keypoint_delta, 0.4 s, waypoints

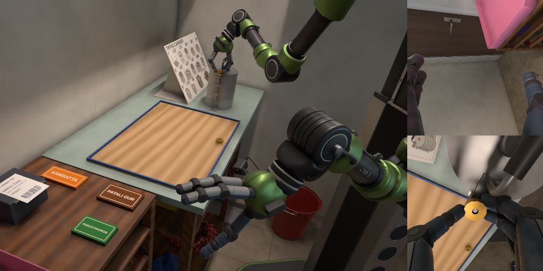R 130 457 1439, 1 100 1, 97 -1 23, 20, tips 0 -21 144, 12 16 146, -12 17 146. L 37 369 369, -87 34 -36, 31 94 12, 126, tips 0 75 145, 12 -74 147, -12 -74 147. Base. Camera 663, 6 49 87, 99 -12 0

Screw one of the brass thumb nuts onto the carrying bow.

R499500502518499517483499478t500523490i500479491m500479491 L500500499500500501500500501 B500500500
